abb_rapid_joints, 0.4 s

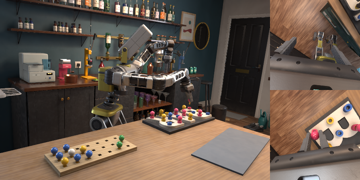R joints 87 -1 -79 70 -109 82 35, 524 107 106, 30 21 -93, 58 -82 0, 24. L joints -16 126 48 115 -47 97 -132, 314 254 283, 0 0 -100, 0 -100 0, 110. Torso joints 371. Base. Camera 619 -1512 473, -30 93 -20, 95 31 6
T_ROB_R: MoveAbsJ [87.3,-0.7,-78.9,70.4,-108.6,81.8,35.1], vmax, fine, tool0;
T_ROB_R: g_MoveTo 24.4;
T_ROB_L: MoveAbsJ [-15.6,125.9,48.2,114.7,-46.6,97.5,-132.1], vmax, fine, tool0;
T_ROB_L: g_MoveTo 110.0;
Set_torso [371.2];
Set_base [0.0,0.0,0.0];

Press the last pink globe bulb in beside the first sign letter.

T_ROB_R: MoveAbsJ [85.7,-1.9,-80.2,69.1,-110.2,79.6,35.1], vmax, fine, tool0;
T_ROB_R: g_MoveTo 15.5;
